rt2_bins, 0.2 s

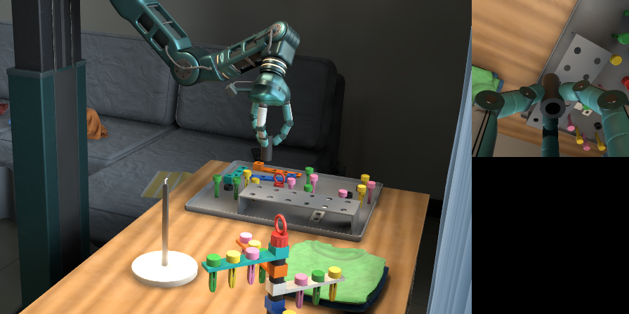R 568 -141 228, 0 1 -100, 7 100 1, 20, tips 0 -16 152, 17 10 152, -17 10 152. Base. Camera 965 -1640 702, -28 90 -32, 95 31 5

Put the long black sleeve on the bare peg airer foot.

0 124 94 144 127 128 120 247 128 128 128 128 128 128 128 128 128 128 128 128
